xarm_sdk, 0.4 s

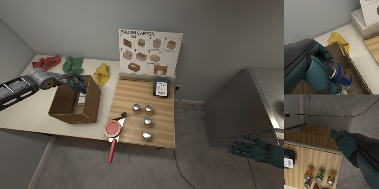R 349 -333 1129, 42 85 -31, -6 -32 -95, 30, tips 56 103 75, 27 143 97, 5 153 102, -18 145 97. L 528 452 1006, -5 -18 -98, -97 -21 9, 46, tips 15 -15 124, 24 -76 125, 6 -76 125, -10 -42 56. Base. Head 10 62. Camera 223 11 1600, 46 8 -88, 17 -98 0
right.set_servo_cartesian([348.8, -333.0, 1128.6, -108.3, -4.7, -24.8])
right.set_gripper_position(262)
right.move_thumb(55.7, 103.4, 74.9)
right.move_index(26.5, 142.9, 96.8)
right.move_middle(4.7, 153.1, 101.7)
right.move_ring(-17.9, 144.9, 97.1)
left.set_servo_cartesian([527.6, 452.0, 1006.2, 175.0, -9.7, -76.7])
left.set_gripper_position(406)
left.move_thumb(15.3, -14.7, 124.3)
left.move_index(23.8, -75.6, 125.3)
left.move_middle(6.5, -75.6, 125.0)
left.move_ring(-10.2, -42.4, 55.9)
base.move(0.0, 0.0, 0.0)
head.move(10.0, 62.0)

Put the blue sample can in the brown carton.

right.set_servo_cartesian([349.2, -332.7, 1127.7, -108.1, -4.6, -24.9])
right.set_gripper_position(259)
right.move_thumb(56.3, 103.0, 75.0)
right.move_index(26.4, 142.4, 97.2)
right.move_ring(-17.9, 145.5, 97.3)
left.set_servo_cartesian([531.1, 445.1, 940.7, 174.9, -9.8, -76.7])
left.set_gripper_position(273)
left.move_thumb(17.1, -37.4, 120.3)
left.move_index(22.5, -64.2, 123.4)
left.move_middle(6.3, -64.2, 122.1)
base.move(0.0, 0.1, 0.0)
